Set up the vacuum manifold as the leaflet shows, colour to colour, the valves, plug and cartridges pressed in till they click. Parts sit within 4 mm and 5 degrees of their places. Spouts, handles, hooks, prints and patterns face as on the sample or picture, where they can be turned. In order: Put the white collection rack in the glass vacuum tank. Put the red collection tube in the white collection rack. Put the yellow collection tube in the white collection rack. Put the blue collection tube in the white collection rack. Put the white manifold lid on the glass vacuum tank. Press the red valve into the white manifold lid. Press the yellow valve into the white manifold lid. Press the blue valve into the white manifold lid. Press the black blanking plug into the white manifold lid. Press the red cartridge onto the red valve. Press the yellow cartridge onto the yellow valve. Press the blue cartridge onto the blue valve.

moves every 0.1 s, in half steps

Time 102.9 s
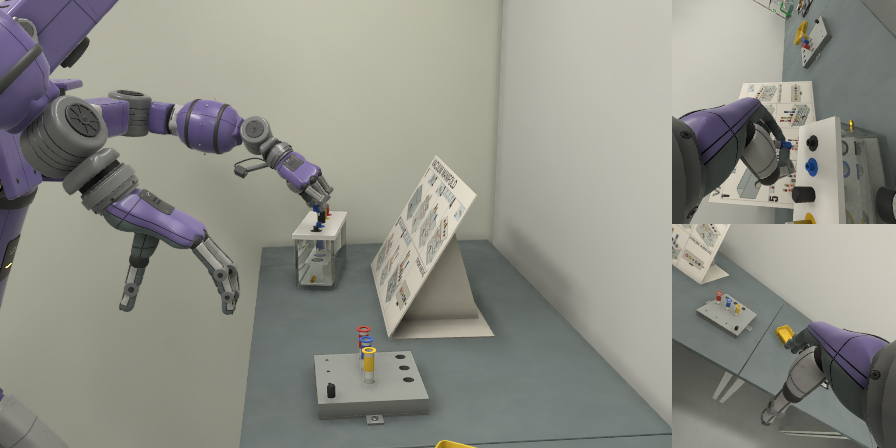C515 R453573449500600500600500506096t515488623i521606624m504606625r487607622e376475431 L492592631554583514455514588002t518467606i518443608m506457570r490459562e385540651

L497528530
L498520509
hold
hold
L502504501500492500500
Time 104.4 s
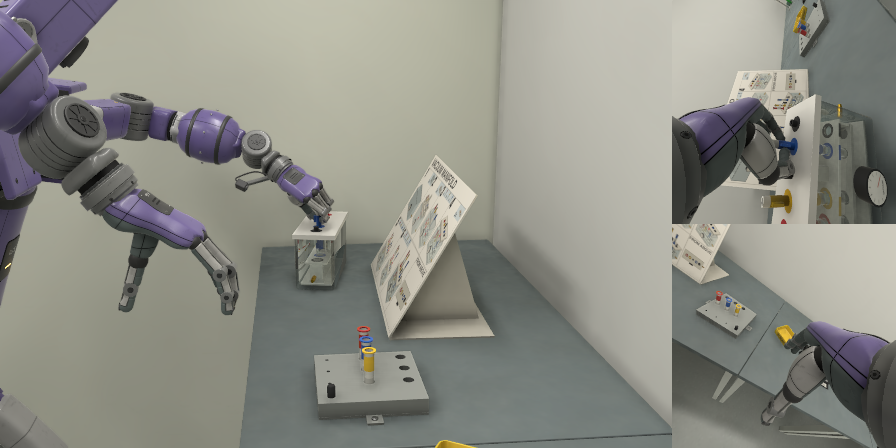C515 R453573449500600500600500506096t515488623i521606624m504606625r487607622e376475431 L492600635554582518450514585005t518469606i518441608m506456568r490459562e386542651

Lt500502500
Li500498500
L499506502t499500500m500501502
L499500502t500499500
L499494502t500499500m500501503
L500486500
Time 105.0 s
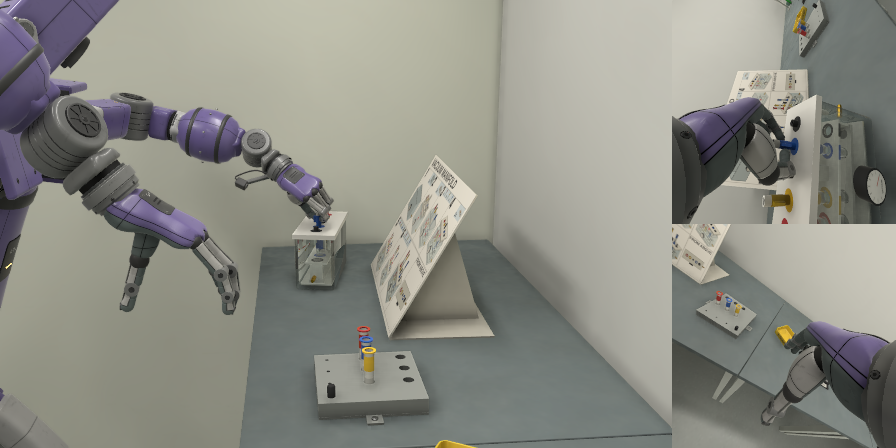C515 R453573449500600500600500506096t515488623i521606624m504606625r487607622e376475431 L492599635553583518449514585006t518469606i518439608m506457570r490459562e385542651

L500476497i499498500r500500501
L498468496t500502500i499496500m500500502r500501503
L501454486r500501503
L504448468m500500502r500501503
L503466438500498500500m500499502
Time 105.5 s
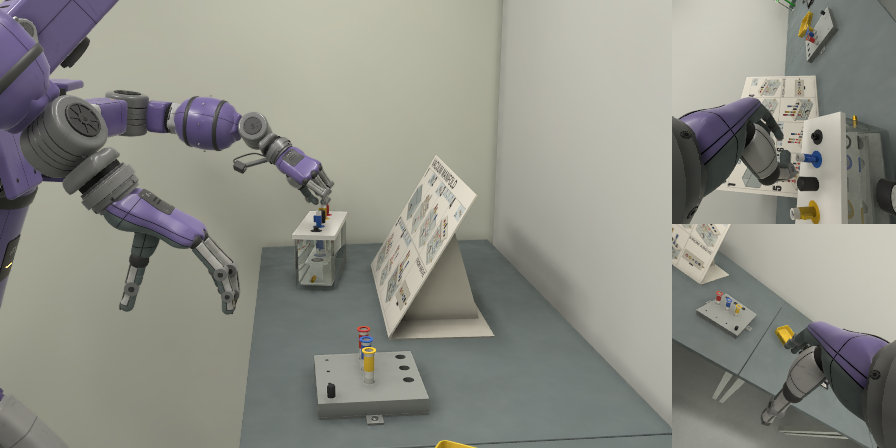C515 R453573449500600500600500506096t515488623i521606624m504606625r487607622e376475431 L492588630553583518449514585010t518471606i518435608m506457573r490460565e384540651

L504490414500496500500e517488500
L506508400502496501500
L507516396
L504524394499496502500
L504524396
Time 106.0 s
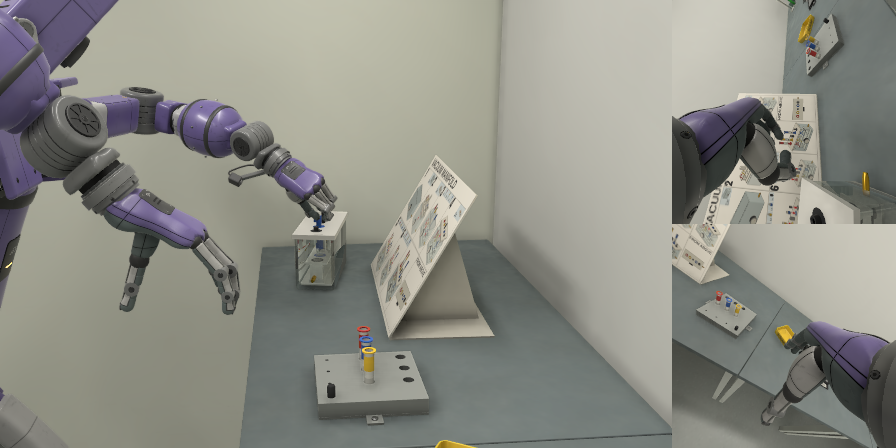C515 R453573449500600500600500506096t515488623i521606624m504606625r487607622e376475431 L493591602551583521446513583011t518471606i517435608m506456574r490460566e392538649

L505522395499496502500
L505522392500496500500
L505522395500496500500e570518469
L506522398500496500500e577516460
L504522396502496501500e577524452
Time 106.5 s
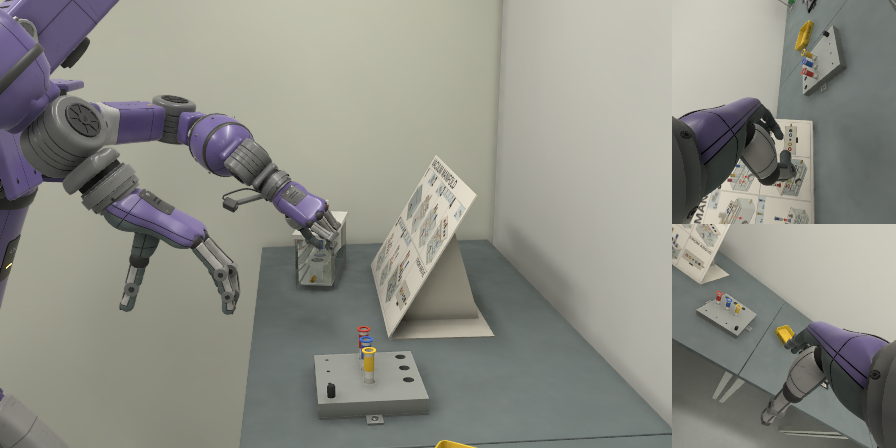C515 R453573449500600500600500506096t515488623i521606624m504606625r487607622e376475432 L495598573550583523443512581011t518471606i517435608m506456574r490460566e411543641

L505522392500496503500e579530444
L505522392499496502500e576530437
L505522395500496500500e572530429
Re502498504 L505520395500496500500e568530421
L504520396500496500500e562530416
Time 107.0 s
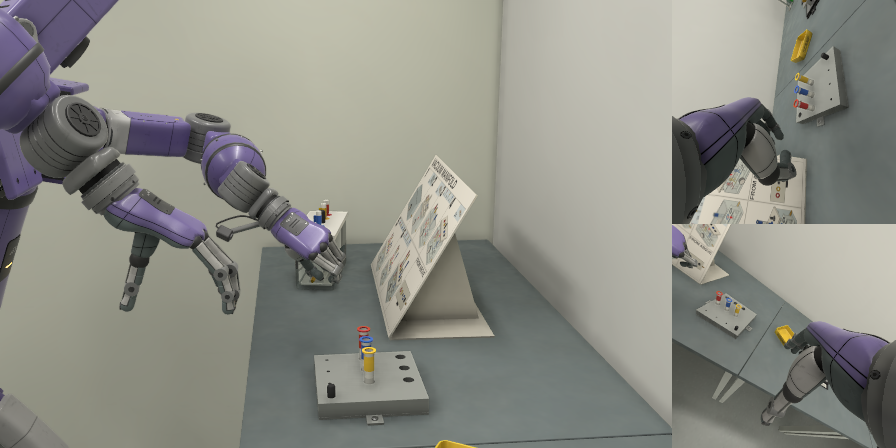C515 R453573449500600500600500506096t515488623i521606624m504606625r487607622e376475431 L496603544548584525440511579011t518471606i517435608m506456574r490460566e432551623

L504524396502496501500e556530410
L507522393e551526404
L505524395500496500500e542526402
L504524394500496500500e533526398
L504526396500496500500e524524396
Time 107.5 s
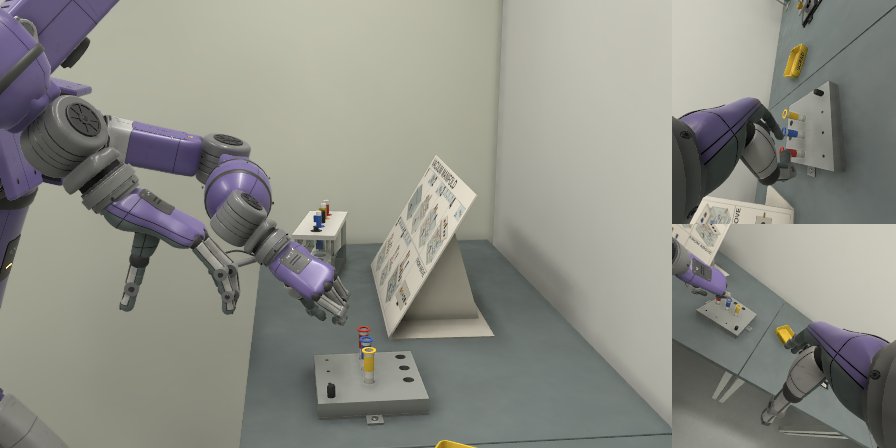C515 R453573449500600500600500506096t515488623i521606624m504606625r487607622e376475432 L497609518546584527437510577011t518471606i517435608m506456574r490460566e445558596

L505530399e516524397
L503538401500498500500e507526396
L503542408502498501500
L503546428500498500500
L504548458e480548453
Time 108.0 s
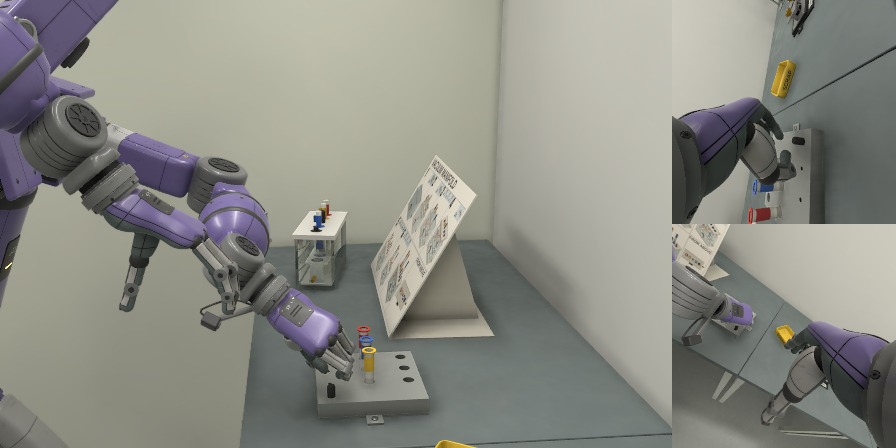C515 R453573449500600500600500506096t515488623i521606624m504606625r487607622e376475432 L499621491545584530434509575011t518471606i517435608m506456574r490460566e446565569

L501540481e478548479
L500528497e483534493
L500512500
L500506500500500500500
hold
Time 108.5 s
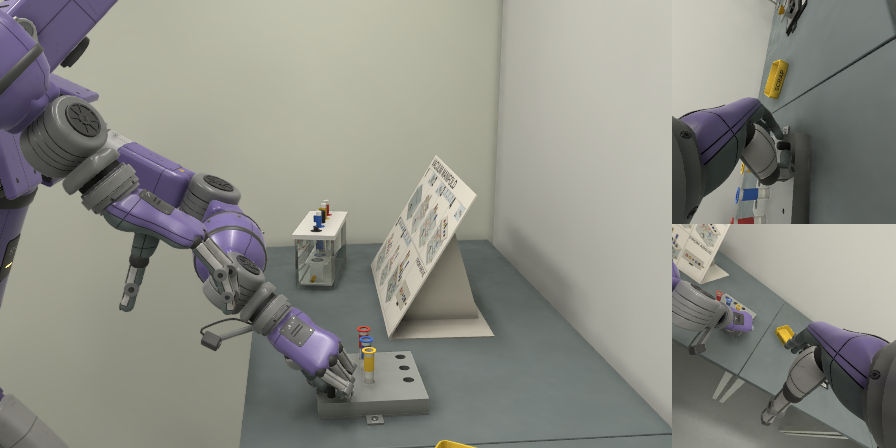C515 R453573449500600500600500506096t515488623i521606624m504606625r487607622e376475431 L499626490545584529434509575011t518471606i517435608m506456574r490460566e442573566

hold
L500500503
Lt500497500i501503500
Lt500495500i501505500
hold
Li500505500
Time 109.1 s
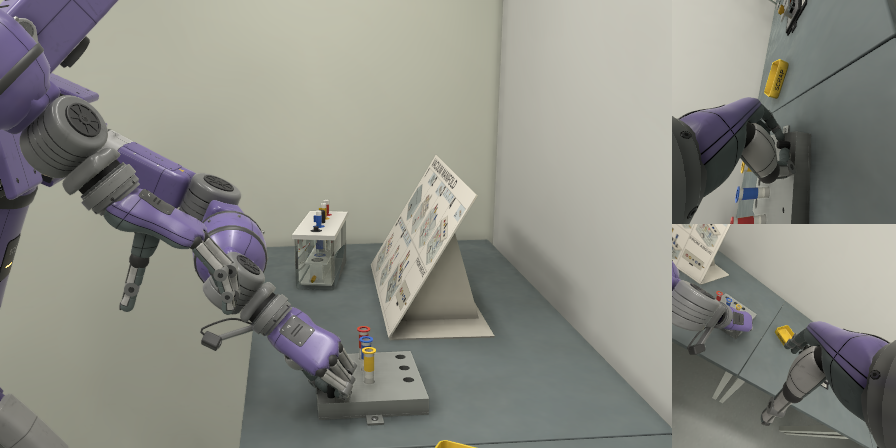C515 R453573449500600500600500506096t515488623i521606624m504606625r487607622e376475431 L499626490545584529434509575005t518467606i518439608m506456574r490460566e442573566

Li500505500
Lt500499500i500505500
Lt500502499i500501499
Lt500500499i500501499m500500498r500499498
L500498500m500500497r500500497
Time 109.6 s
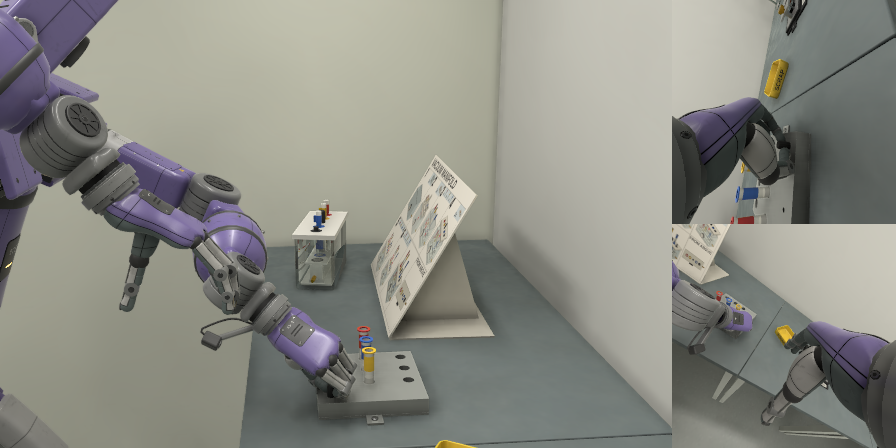C515 R453573449500600500600500506096t515488623i521606624m504606625r487607622e376475431 L499626490545584529434509575004t518468606i518442608m506456574r490460565e442573566

L500488500t500497499i500502499m500500497
L498472506m500500497r500500497
L497458530500496500500t500498500m500500497r500499498
L497450558500490500500
L495454581500488500500i500503499
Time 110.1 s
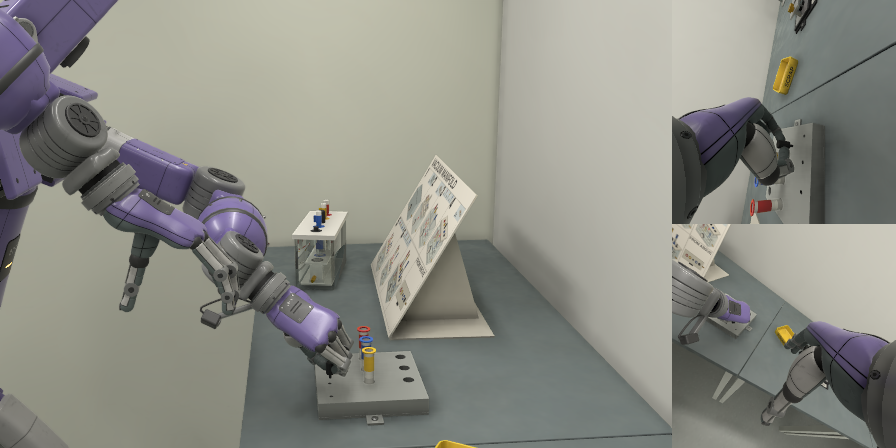C515 R453573449500600500600500506096t515488623i521606624m504606625r487607622e376475431 L498618497544584531432509573002t518466606i518442608m506456569r490459561e444570573

L495458598500486500500e504480582
L494468602500484503500e498480583
L493472607502484501500e492484586
L493476604500484500500e484486583
L493478607500484500500e478484581
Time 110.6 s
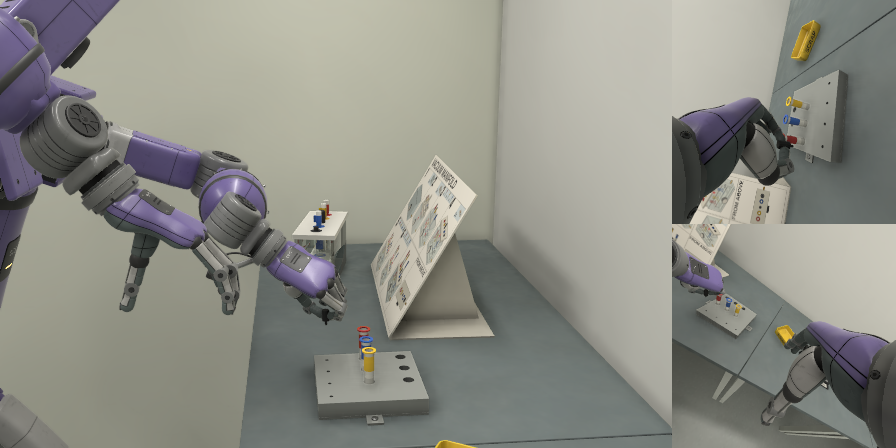C515 R453573449500600500600500506096t515488623i521606624m504606625r487607622e376475432 L496609525540584536423509563002t518466606i518443608m506456569r490459561e442566596

L495480608502482501500e474484580
L495480608502482501500e469484576
L495478608502484501500e463480577
L493478607500484500500e460478575
L493480604500484500500e456480570
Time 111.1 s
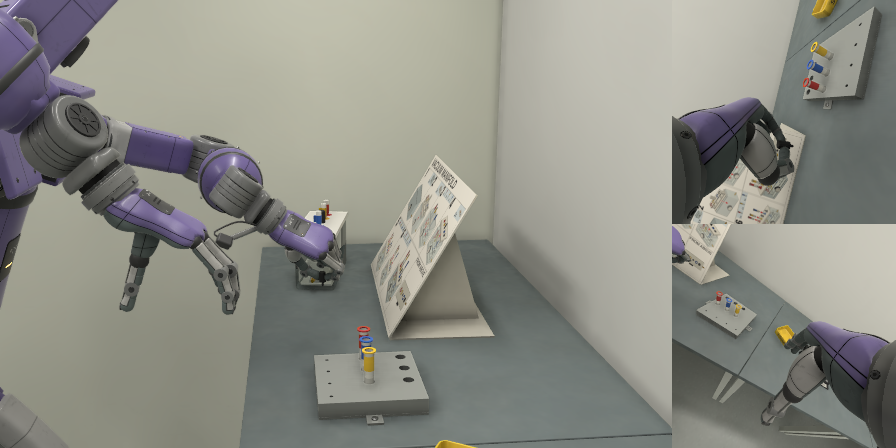C515 R453573449500600500600500506096t515488623i521606624m504606625r487607622e376475431 L494603554533585542414509550002t518466606i518443608m506456569r490459561e433561618

L493478607502484501500e451478566
L493480607502484501500e448474564
L495480608500484500500
L493480607500484500500
L493478607500484500500
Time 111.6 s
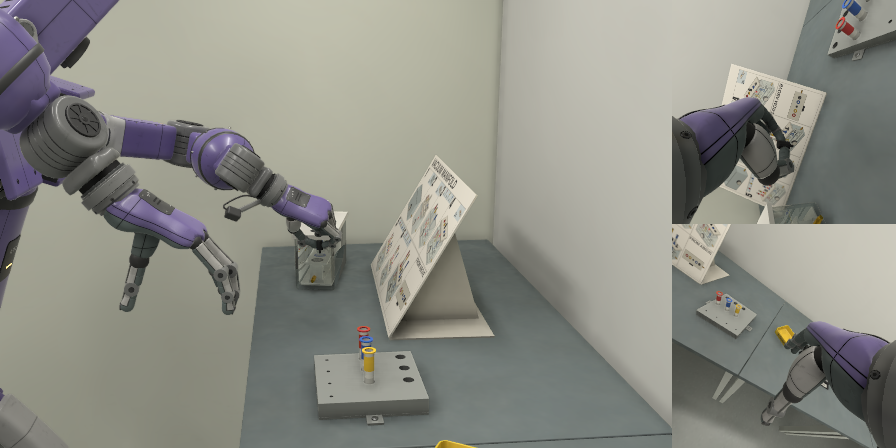C515 R453573449500600500600500506096t515488623i521606624m504606625r487607622e376475432 L492597584527584546407509537002t518466606i518443608m506456569r490459561e418554635

L495480608502482501500
L494482610502482501500e440472541
L494484610500484500500e438472537
L493488607500484500500e443476530
L494496600500484500500
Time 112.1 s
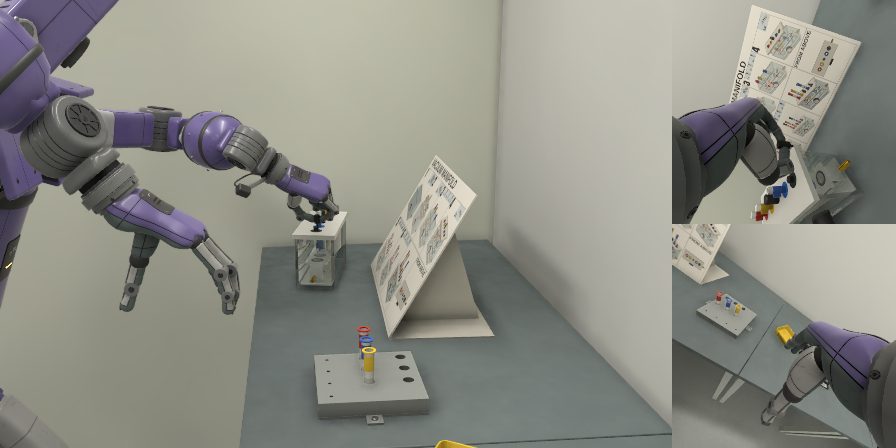C515 R453573449500600500600500506096t515488623i521606624m504606625r487607622e376475432 L490592614519585550403509522002t518466606i518443608m506456569r490459561e402547646

L495506588500486500500
L498516560
L499522529500496500500
L500516510
hold
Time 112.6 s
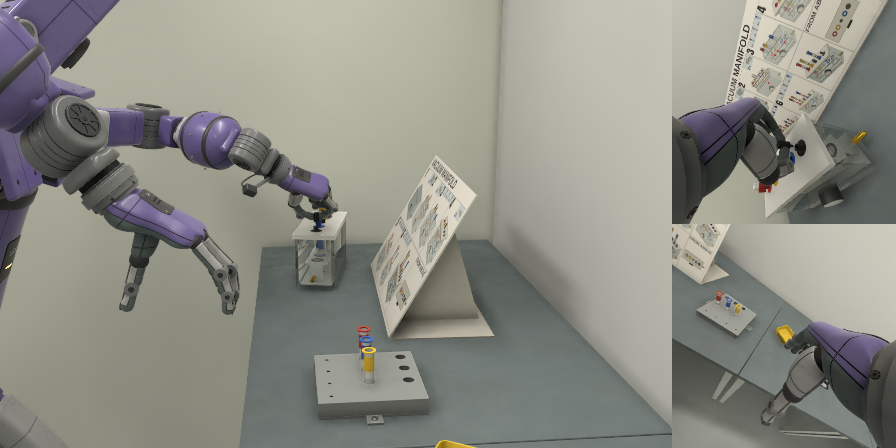C515 R453573449500600500600500506096t515488623i521606624m504606625r487607622e376474432 L489596628515585551401509514002t518466606i518443608m506456569r490459561e395547648

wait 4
L501500498
hold
hold
hold
L497504500
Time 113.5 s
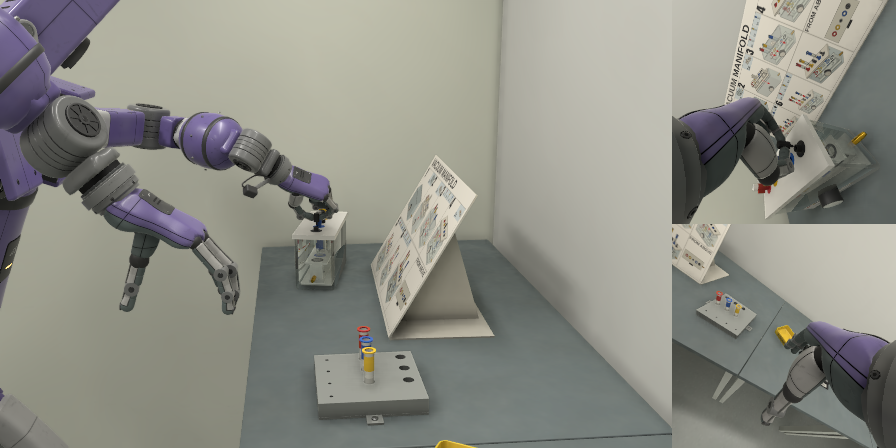C515 R453573449500600500600500506096t515488623i521606624m504606625r487607622e376474432 L489596628515585551401509514002t518466606i518443608m506456569r490459561e396547648

L497508500
L497510500
L499512502
L499514502
L500514503
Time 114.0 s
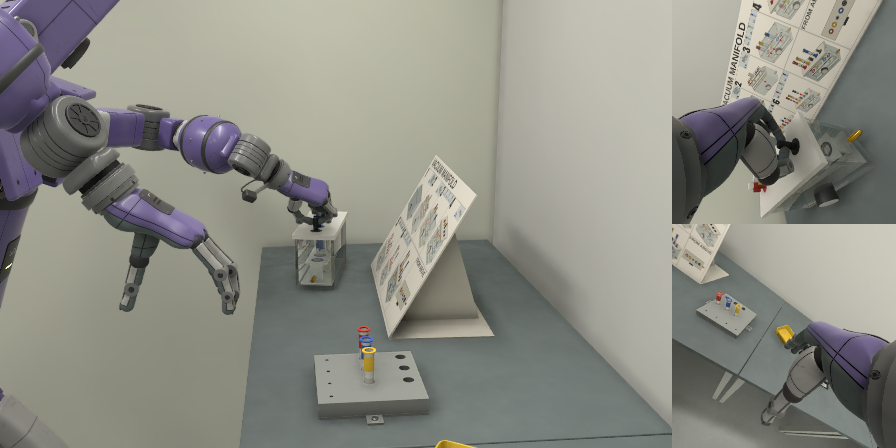C515 R453573449500600500600500506096t515488623i521606624m504606625r487607622e376474432 L489599628515585551401509515002t518466606i518443608m506456569r490459561e395548648

L502516501
L499518502i500501500
L499520502t501500500
L499514502t500501500i500499500
L499514502t500502500i500498500
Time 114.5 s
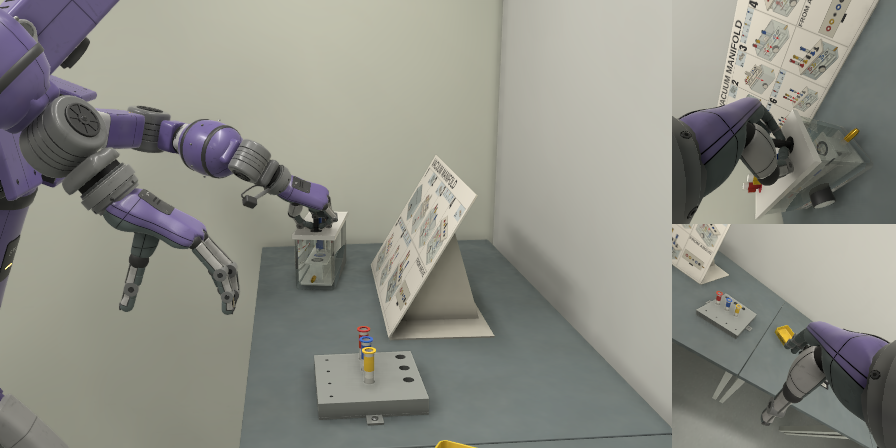C515 R453573449500600500600500506096t515488623i521606624m504606625r487607622e376474432 L489601628516585551402510515002t517466606i518442608m506456567r490459561e395549648

Lt500503501
Li500498500
hold
hold
L496516502t501499500m500500503
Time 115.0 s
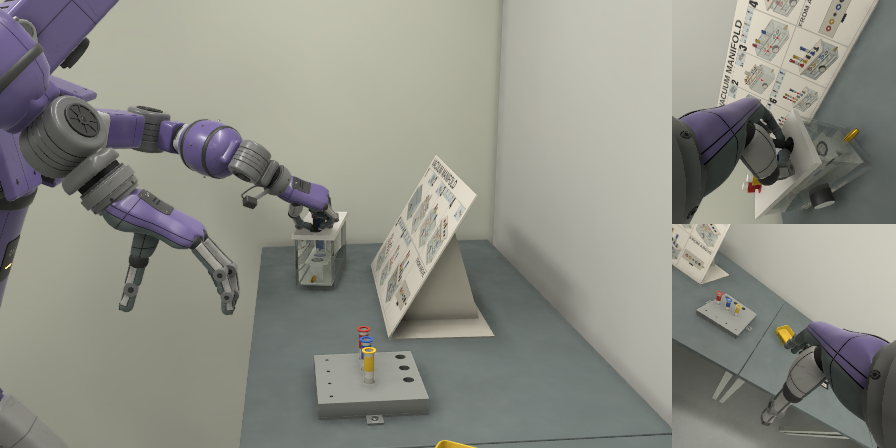C515 R453573449500600500600500506096t515488623i521606624m504606625r487607622e376475432 L489602628516585551402510515006t517469607i518440608m506456566r490459561e395549648

L496522502
L496526502m500500504
L496532502t500499500
L496532502
hold
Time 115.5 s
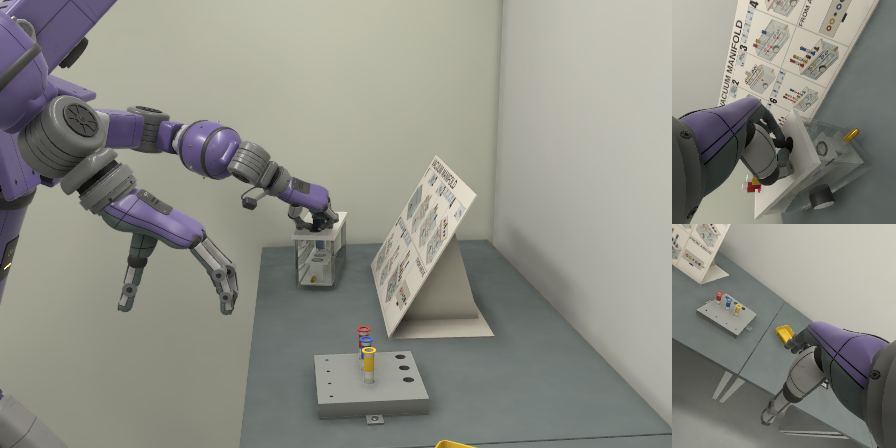C515 R453573449500600500600500506096t515488623i521606624m504606625r487607622e376475432 L489602628517584551402511514005t517467606i518440608m506455566r490459561e395549648

Lt501500500m500502506
hold
Lm500502507
L495536504m500501506
L495538504m500501507
hold
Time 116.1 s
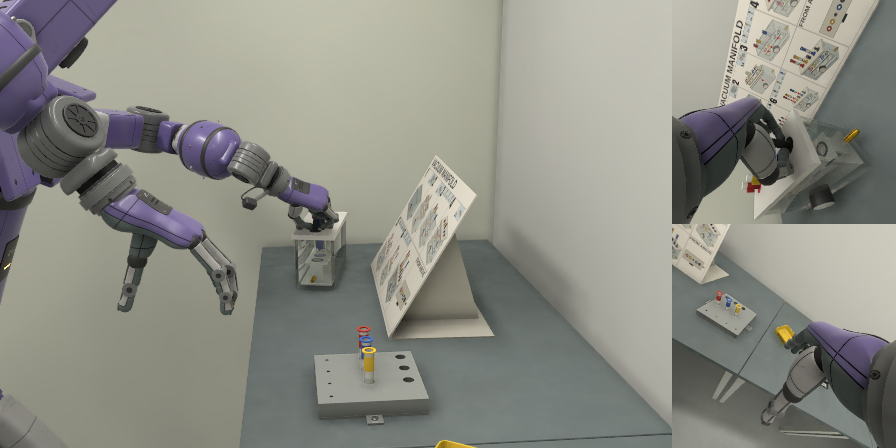C515 R453573449500600500600500506096t515488623i521606624m504606625r487607622e376475432 L489602628517585551402511515005t517467606i518440608m506456566r490459561e395549648

Lt502500501
hold
Lm501502508
L495540504
L495542504t502501501
L495544504m500501508
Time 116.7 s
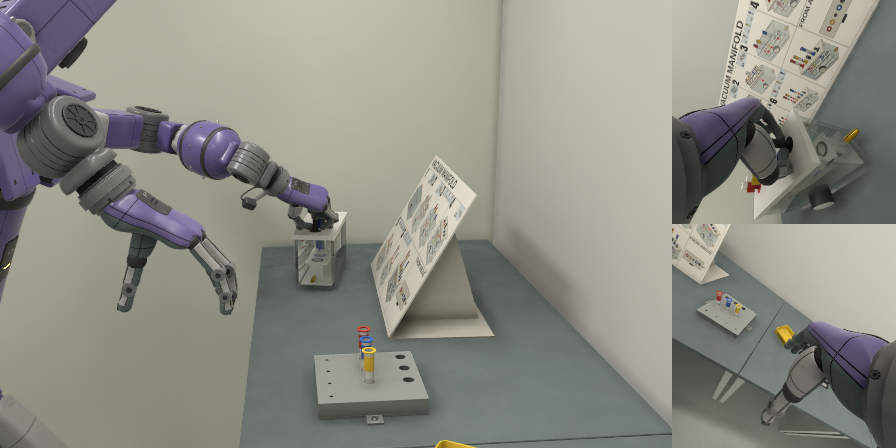C515 R452573449500600500600500506096t515488623i521606624m504606625r487607622e376475432 L489602628517584551402511515004t517467606i518440608m507457566r490459561e395549648

L495546504m500501509
Lt503501501m499500509
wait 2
L495538504t503505502i499496500m500500511r500500501
L496530502t504506502m500499513r500501503
L498524503t503506502i499496500m500498514r500501504
L499516502t503505501m499497515
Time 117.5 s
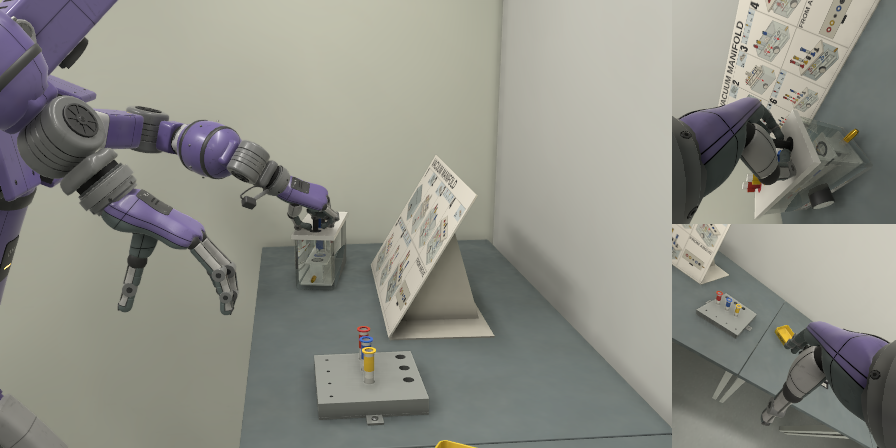C515 R453573449500600500600500506096t515488623i521606624m504606625r487607622e376475432 L489601628517585551402510515008t518471606i518436608m507459570r490460564e395549648

L502510501t502504501m499496515r500500502
L503506502
L504500501t498498500m500495512
L503494500t497497499m500495509
L503486500
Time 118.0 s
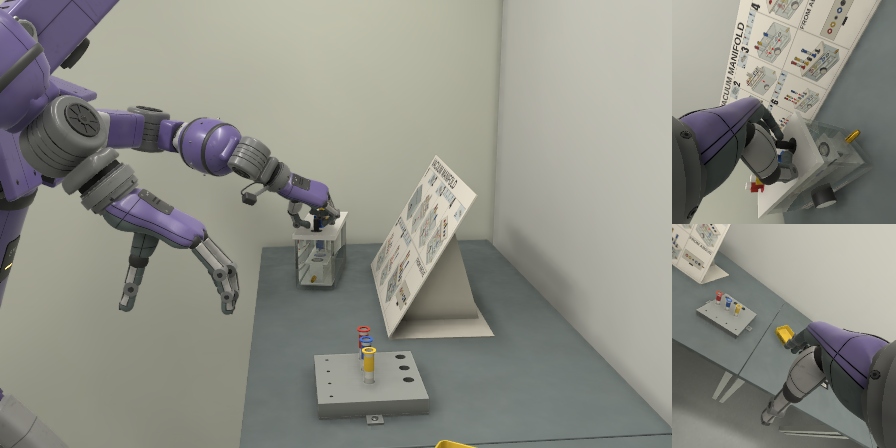C515 R453573449500600500600500506096t515488623i521606624m504606625r487607622e376474432 L489600628515585551401509515013t519472607i517435608m506455584r490460566e395549648

L502472497t499502499i500497499m500501495
L504458478501502498500t499505500i499495500m500502491
L508452456m500502491e526490492
L515466429500504500500m500501494e543498485
L520488408500506500500i500499500m500500498e561508475
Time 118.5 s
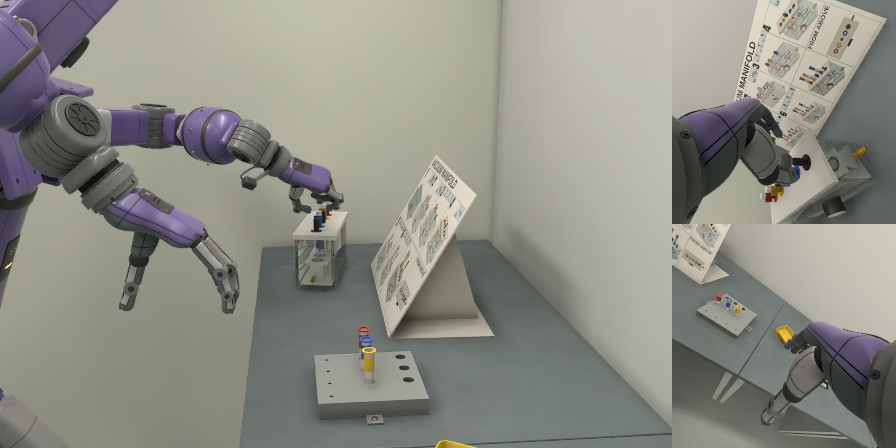C515 R453573449500600500600500506096t515488623i521606624m504606625r487607622e376475432 L491590618517584551402510516018t517476607i517430608m506456575r490460566e401547646

L520506398500508497500m500501499e566516467
L520514398500506497500
L519518400498506499500
L521518401500508497500
L522520399500508497500
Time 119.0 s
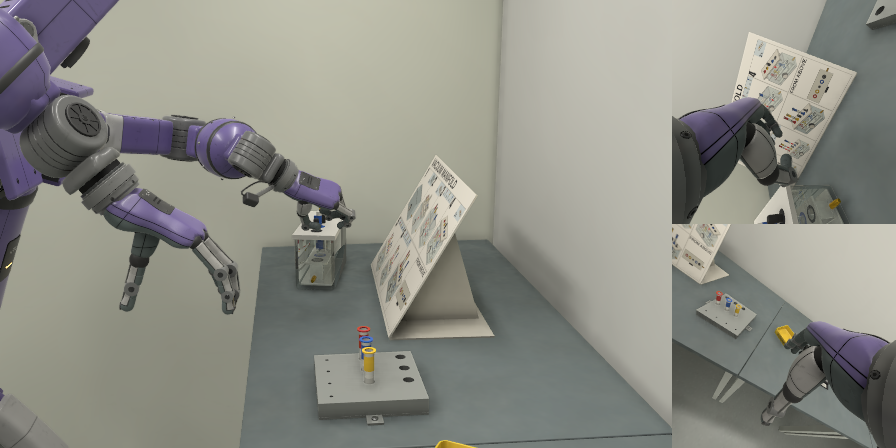C515 R453573449500600500600500506096t515488623i521606624m504606625r487607622e376475432 L497593591522584549403512523018t517476607i517430608m506457574r490460566e419553635

L520522398500506497500e562522439
L520520398500508497500e560516435
L521516401500508497500e554518433
L519518400498506499500e551518428
L519520400498506499500
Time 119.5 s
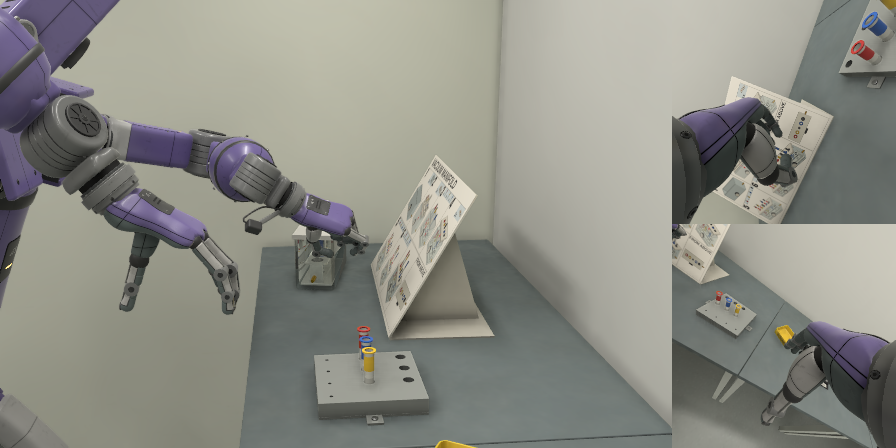C515 R453573449500600500600500506096t515488623i521606624m504606625r487607622e376474432 L502598563526584547405514529018t517476607i517430608m506457574r490460566e435558616

L520520398500508497500
L519524403500508497500
L519526403498508496500e528518419
L519532403498508496500e523514418
L519540410500506497500e515518419
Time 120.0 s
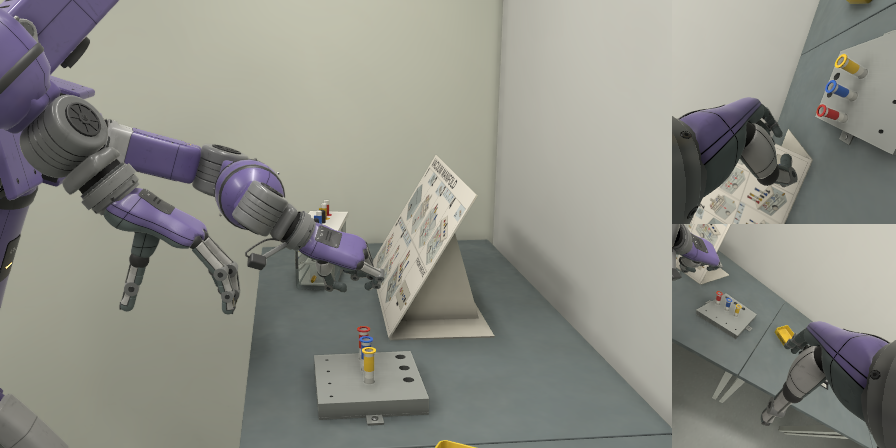C515 R453573449500600500600500506096t515488623i521606624m504606625r487607622e376475432 L508605536532584545408516535018t517476607i517430608m506457574r490460566e444563593

L516548417498506499500e507524423
L512552439e500524443
L506550468498504499500
L502540487
L500524497
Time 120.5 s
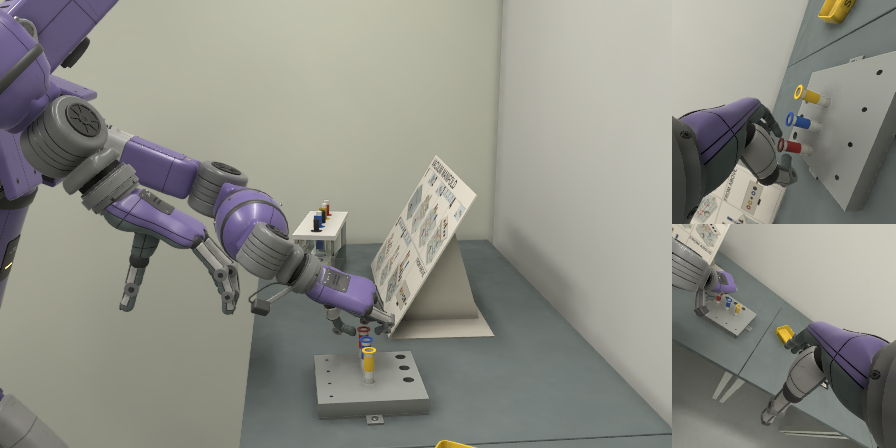C515 R453573449500600500600500506096t515488623i521606624m504606625r487607622e376475432 L511617522534584543409517538018t517476607i517430608m506457574r490460566e444569580

L500514500
hold
hold
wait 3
Lt500497500i500503500
L499502502t501495500i501505500
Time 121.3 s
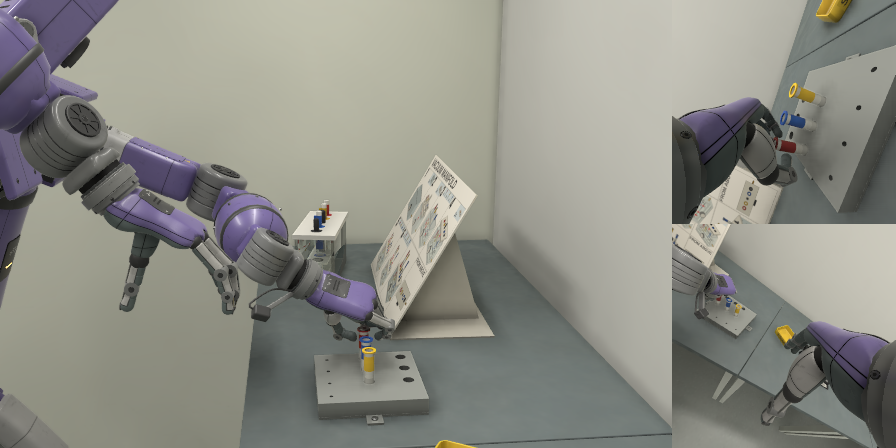C515 R453573449500600500600500506096t515488623i521606624m504606625r487607622e376475432 L511619522534584543409517538016t517475607i517431608m506457574r490460566e444570580

Li501505500
L500500500i501505500
Li500505500
Lt500499500i500505500
Lt500498500i501505500
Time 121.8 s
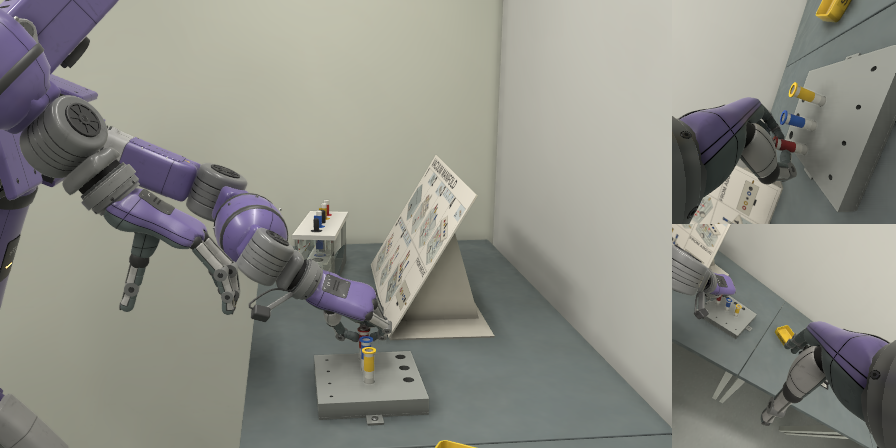C515 R453573449500600500600500506096t515488623i521606624m504606625r487607622e376475432 L511619522534584543409517538008t518471607i518439608m506457574r490460566e444570580

Lt500496500i501505500
Lt500496500i501505500
Lt500496500i500505500
Lt500499498i500502498m500499499
Lt500499498i500502498m500500497r500500497
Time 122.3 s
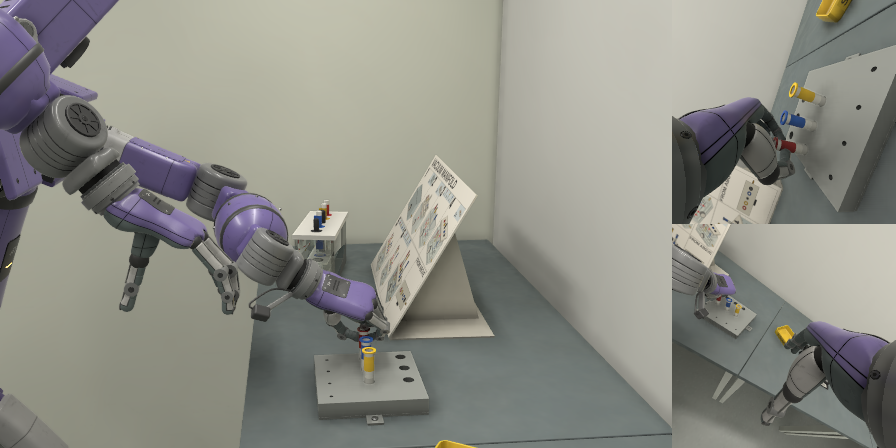C515 R453573449500600500600500506096t515488623i521606624m504606625r487607622e376475432 L511619522534584543409517538004t517469607i518442609m506457574r490460566e444570580

L500498500
L500486500t500497499i500504499m500500497r500500497
L499472502m500500497r500500497
L498456509
L498446523500502500500i501504498m500500497r500499498
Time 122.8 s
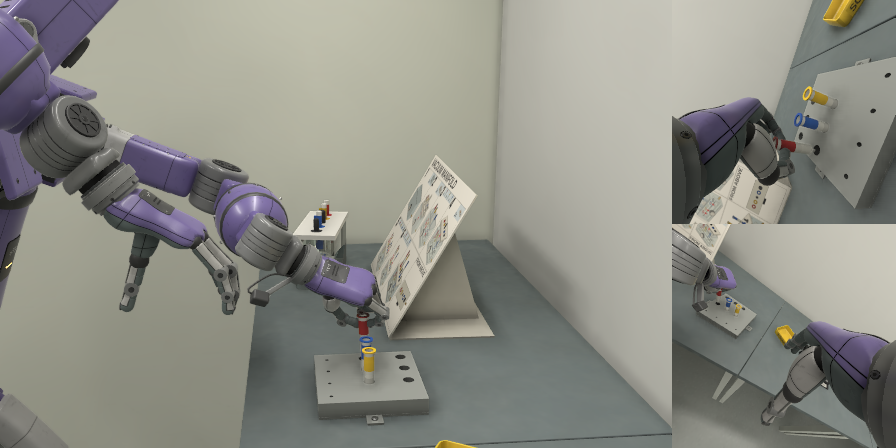C515 R453573449500600500600500506096t515488623i521606624m504606625r487607622e376475432 L511612523534584543409517539003t518468607i518442609m506457569r490460561e444568581

L494442552501508498500e502466568
L490446582500512500500e492464598
L488454598500512500500e477470609
L487458605500514500500e464470613
L489466603502514501500e455470608
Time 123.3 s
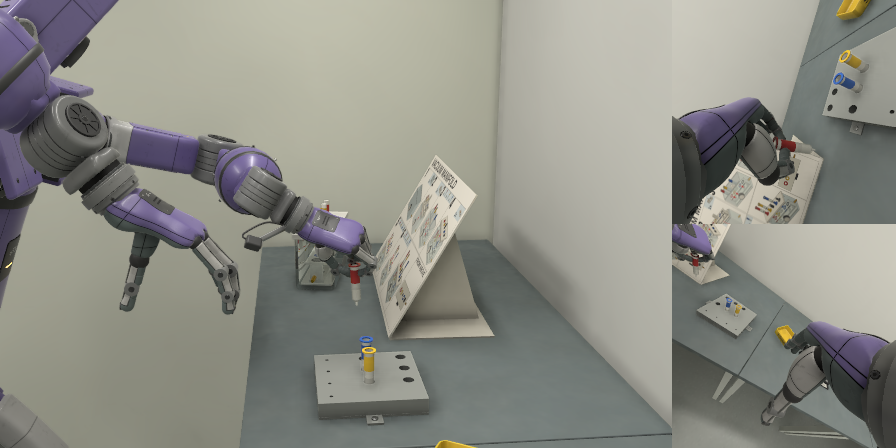C515 R453573449500600500600500506096t515488623i521606624m504606625r487607622e376475432 L508598547540583539415518549003t518467607i519442608m506457567r490459560e440559607

L489470606500514503500e446472604
L489470606499514502500e437470595
L488470608500514500500e428468591
L487472605500514500500e426466580
L488472608500514500500e421464574
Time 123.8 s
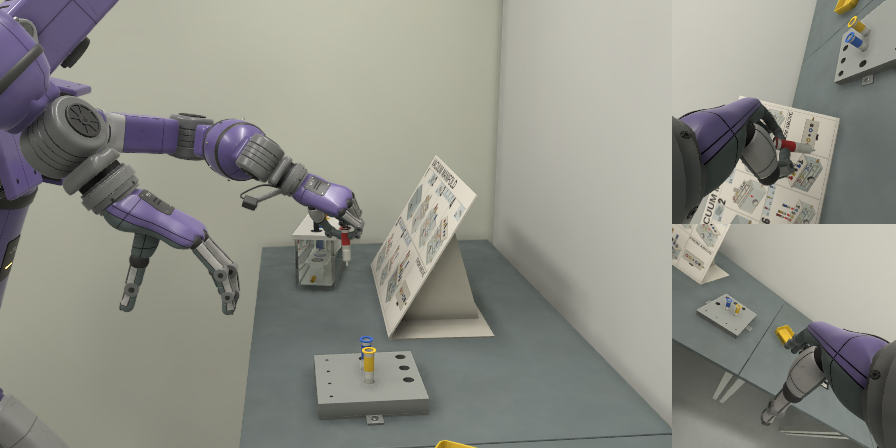C515 R453573449500600500600500506096t515488623i521606624m504606625r487607622e376475432 L505590576544583533422517560003t518467607i519442608m506457567r490459560e422551633

L487472605500514500500
L488470608500514500500
L488472608500514500500
L488472608500514500500
L488472611500514503500
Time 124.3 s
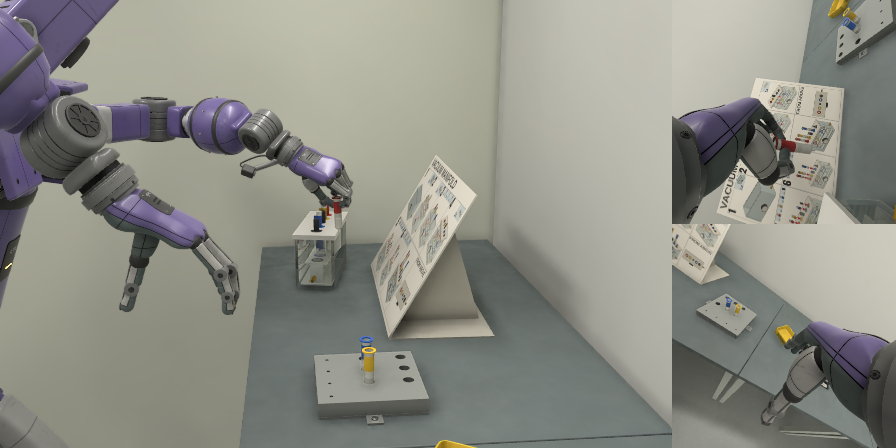C515 R453573449500600500600500506096t515488623i521606624m504606625r487607622e376475432 L502583602548583527430518569003t518467607i519442608m506457567r490459560e400543647

L488472608500514503500
L488472608500514500500
L489472606500514500500
L489474606500516500500
L488478608502516501500
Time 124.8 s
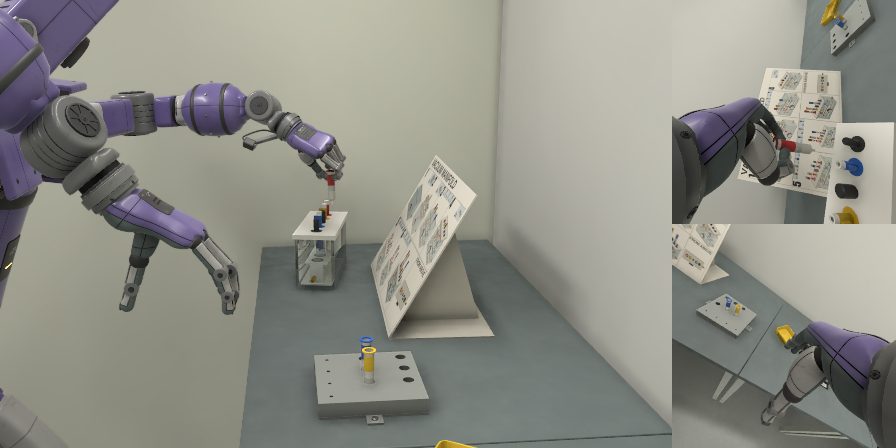C515 R453573449500600500600500506096t515488623i521606624m504606625r487607622e376475432 L498575635551584520441517579003t518467607i519442608m506457567r490459560e389540650

L488482608502516501500
L487490605500514500500
L489504596500514500500e521498495
L490520585500512500500
L495528554501508498500
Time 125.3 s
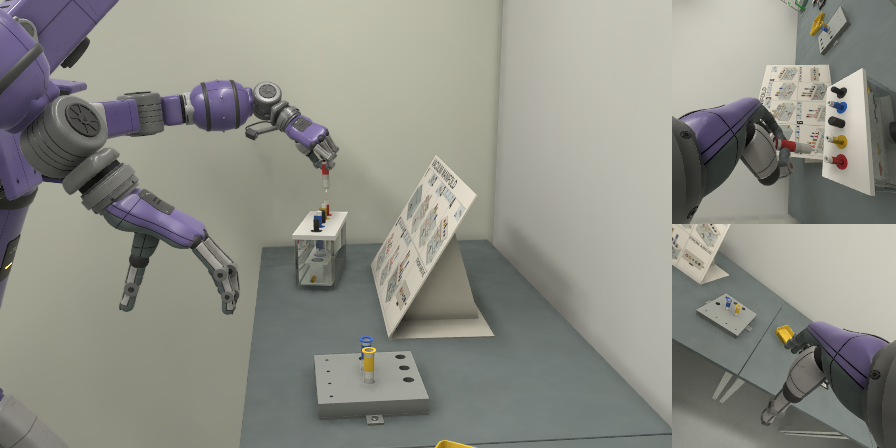C515 R453573449500600500600500506096t515488623i521606624m504606625r487607622e376475432 L495575660554584513452518586003t518467607i519442608m506457567r490459560e392540649

L498530523
L500518507
hold
hold
hold
L500506497
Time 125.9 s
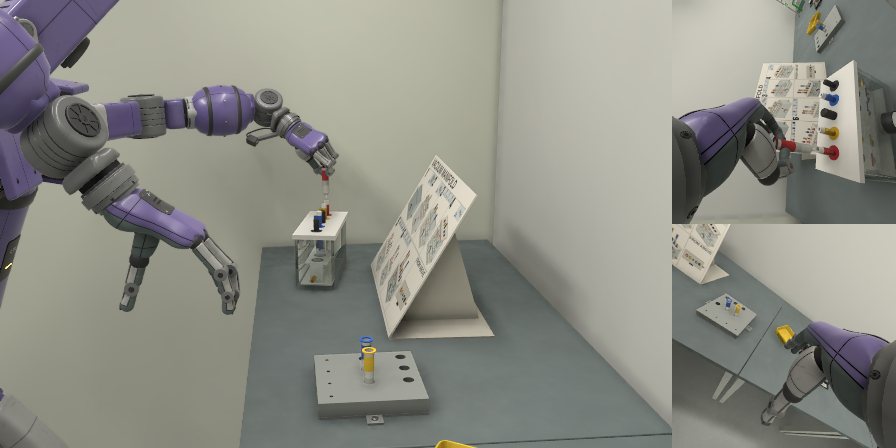C515 R453573449500600500600500506096t515488623i521606624m504606625r487607622e376475432 L495579661554583513452518586003t518467607i519442608m506457567r490459560e394542649

L500510497
L501512498
L501512498
L503514500
L503518500i500503498
